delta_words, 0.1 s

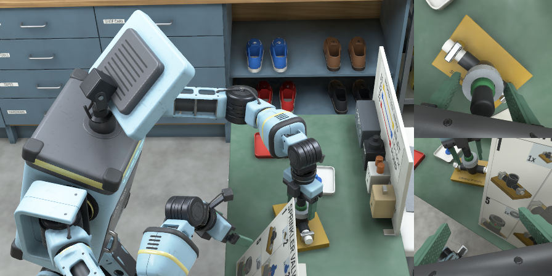R -5 1289 1152, 51 76 40, 61 0 -79, 110. L 193 1414 1335, -1 100 0, 61 1 -79, 70. Base. Camera 1501, -3 65 76, 100 5 0

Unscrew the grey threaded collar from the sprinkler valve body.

R right 0 tipaway 0 L right 0 cw 28 B500500500
